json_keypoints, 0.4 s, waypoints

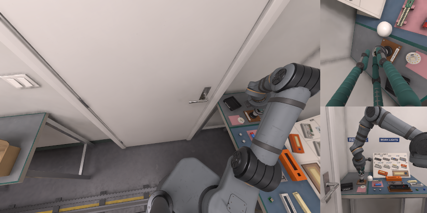R 724 -30 107, 48 -45 -75, -87 -38 -33, 24. Base. Camera -8 213 793, 40 34 -85, 64 -77 0
{"arm": {"points": [666.7, 24.9, 196.8, 743.6, -21.2, 114.0, 705.3, -38.1, 99.7]}, "base": [0.0, 0.0, 0.000]}

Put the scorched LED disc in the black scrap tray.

{"arm": {"points": [667.2, 25.5, 194.0, 737.6, -23.4, 108.8, 712.3, -34.5, 99.3]}, "base": [-0.1, 0.1, 0.000]}
